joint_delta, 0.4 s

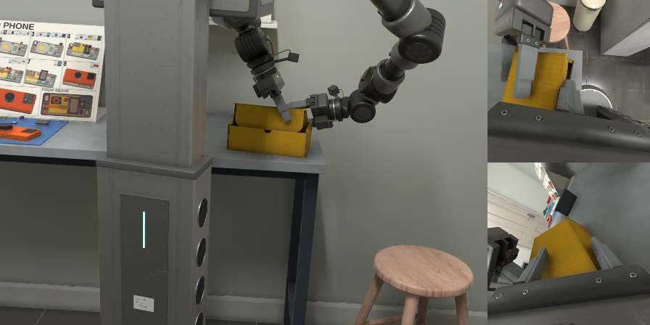R joints 42 45 -86 74 -23 50 -109, 430 -177 87, -5 97 -24, 69 -14 -71, 76. L joints 68 -9 -110 92 -41 -27 -89, 334 -190 111, 2 -50 -86, -100 -5 1, 0. Torso joints 885. Base. Camera -1236 -452 495, 92 22 -31, 25 -97 5

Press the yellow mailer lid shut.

R502503474501529507416499 L481497485486516488485500 B500500500
